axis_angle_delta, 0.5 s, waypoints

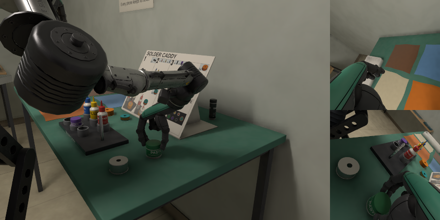R 139 -460 40, 1 0 -100, 49 87 1, 41, tips 15 17 125, 24 74 125, 6 72 126, -10 40 66, -22 39 60. L 596 -20 379, 1 0 -100, -100 0 -1, 96, tips 15 12 123, 21 -106 124, 4 -106 125, -13 -107 122, -28 -104 102. Base. Camera -471 -507 334, 95 2 -30, 3 -100 0

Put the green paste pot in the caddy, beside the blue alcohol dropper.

right position: 0.0 0.0 0.0; rotation: 0.29 0.45 0.84 0.9; gripper: 2.4; thumb: 0.1 1.2 -0.2; index: -0.1 -0.6 -0.1; middle: 0.0 -0.4 -0.2; ring: 0.0 0.0 -0.6; little: 0.2 0.0 -0.5
left position: 0.0 0.0 0.0; rotation: 0.23 0.93 0.28 0.3
base: 0.0 0.0 0.0
